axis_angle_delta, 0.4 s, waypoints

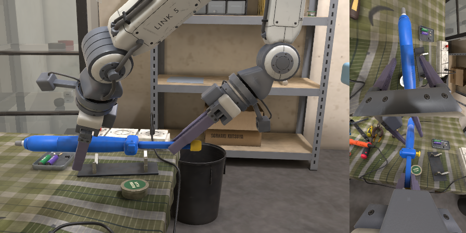R 737 -46 546, 74 4 -67, 6 -100 0, 15. L 921 -41 533, 36 -49 -79, 6 -84 54, 65. Camera 696 609 780, 6 -96 -26, -100 -7 1

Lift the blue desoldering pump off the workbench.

right position: 0.0 0.0 0.0; rotation: 0.06 -1.00 0.00 0.3; gripper: 0.0
left position: 0.0 0.0 0.0; rotation: -0.29 -0.85 0.44 0.1; gripper: 2.5
